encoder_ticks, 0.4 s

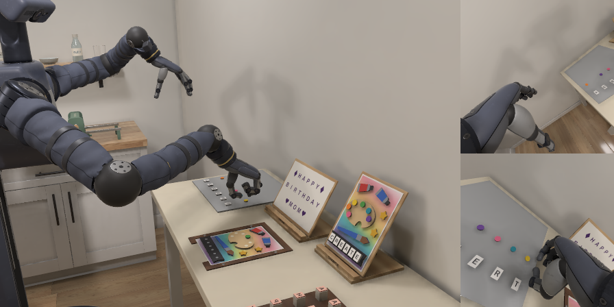R joints 53 47 -58 97 42 -67 43, 613 -243 24, -1 0 -100, 100 4 -1, 6, tips 18 32 106, 18 62 108, 6 43 74, -10 40 66, -22 39 60. L joints 98 49 -71 120 72 -96 67, 498 168 280, 0 0 -100, -100 0 0, 96, tips 15 12 123, 21 -106 124, 4 -106 125, -13 -107 122, -28 -104 102. Torso joints 634. Camera 254 -1282 495, 28 91 -29, 95 -30 -4
2649,2581,1388,3147,2526,1282,2534,6,18,32,106,18,62,108,6,43,74,-10,40,66,-22,39,60,3159,2601,1239,3412,2863,955,2812,96,15,12,123,21,-106,124,4,-106,125,-13,-107,122,-28,-104,102,634

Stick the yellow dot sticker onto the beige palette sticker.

2657,2533,1357,3101,2496,1301,2553,6,18,32,106,17,62,108,6,43,75,-10,40,65,-21,39,59,3160,2601,1240,3412,2864,955,2811,96,15,12,123,21,-106,124,4,-106,125,-13,-107,122,-28,-104,102,633
